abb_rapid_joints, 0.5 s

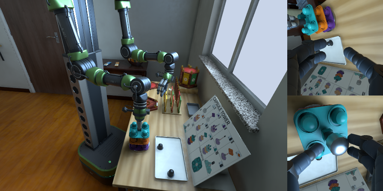R joints -4 5 90 -15 -88 -116, 487 -171 184, -19 34 -92, -45 80 39, 39, tips 0 -29 146, 12 28 147, -12 27 147. L joints -3 2 97 3 -99 -86, 474 99 224, 0 -68 -73, -2 73 -68, 27, tips 0 23 146, 12 -22 147, -12 -22 146. Torso joints 792. Base. Camera 809 -675 722, -44 73 -53, 85 53 3
T_ROB_R: MoveAbsJ [-4.2,5.4,89.8,-15.3,-87.8,-115.8], vmax, fine, tool0;
T_ROB_R: g_MoveTo 38.9;
T_ROB_R: Set_thumb [0.0,-28.5,145.6];
T_ROB_R: Set_index [11.5,27.8,146.8];
T_ROB_R: Set_middle [-11.5,27.1,146.7];
T_ROB_L: MoveAbsJ [-3.0,1.6,97.4,3.3,-99.1,-85.6], vmax, fine, tool0;
T_ROB_L: g_MoveTo 27.4;
T_ROB_L: Set_thumb [0.0,22.6,145.6];
T_ROB_L: Set_index [11.5,-21.8,146.7];
T_ROB_L: Set_middle [-11.5,-22.0,146.4];
Set_torso [792.1];
Set_base [0.0,0.0,0.0];

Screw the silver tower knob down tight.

T_ROB_R: MoveAbsJ [-3.5,6.1,88.9,-13.3,-87.0,-120.2], vmax, fine, tool0;
T_ROB_R: g_MoveTo 38.3;
T_ROB_R: Set_thumb [0.0,-28.4,145.7];
T_ROB_R: Set_index [11.5,26.6,146.5];
T_ROB_R: Set_middle [-11.5,27.4,146.7];
T_ROB_L: MoveAbsJ [-13.0,-8.9,84.6,27.6,-60.6,-66.2], vmax, fine, tool0;
T_ROB_L: g_MoveTo 27.7;
T_ROB_L: Set_middle [-11.5,-22.1,146.3];
Set_base [0.1,0.0,0.0];
